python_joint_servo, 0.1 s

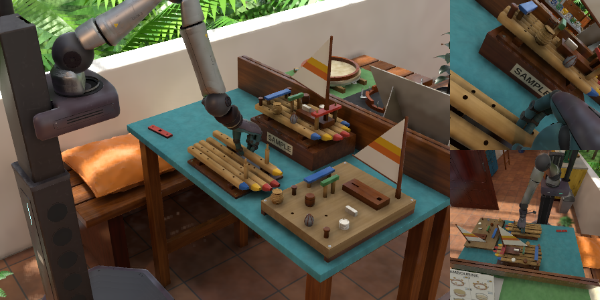R joints 26 62 -15 104 -59 -36 35, 490 -235 66, 0 0 -100, 100 -1 0, 19, tips 15 30 124, 23 64 125, 6 64 125, -10 42 56, -22 42 51. Torso joints 819. Base. Camera -476 -1471 986, 50 70 -50, 80 -59 -3
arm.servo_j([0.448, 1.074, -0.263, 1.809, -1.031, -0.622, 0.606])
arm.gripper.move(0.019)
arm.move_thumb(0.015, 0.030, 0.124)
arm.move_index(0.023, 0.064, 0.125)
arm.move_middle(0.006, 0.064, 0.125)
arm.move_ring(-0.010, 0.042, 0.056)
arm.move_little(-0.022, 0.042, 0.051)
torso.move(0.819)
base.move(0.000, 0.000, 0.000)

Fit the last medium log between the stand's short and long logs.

arm.servo_j([0.449, 1.091, -0.263, 1.801, -1.015, -0.632, 0.591])
arm.gripper.move(0.005)
arm.move_thumb(0.016, 0.044, 0.120)
arm.move_index(0.022, 0.057, 0.123)
arm.move_middle(0.006, 0.057, 0.122)
arm.move_ring(-0.011, 0.043, 0.056)
